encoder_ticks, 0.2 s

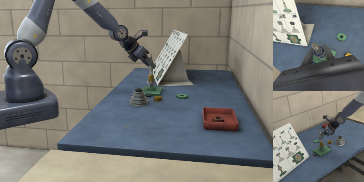R joints 8 35 99 0 1 -1, 620 -76 135, 71 -10 -70, -13 -99 1, 39. Torso joints 472. Base. Camera -176 -1168 382, 53 81 -27, 84 -55 -1
2137,2441,3174,2045,2057,2041,39,472,0,0,2048

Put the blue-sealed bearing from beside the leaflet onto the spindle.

2136,2477,3180,2053,2014,2033,0,472,0,0,2048
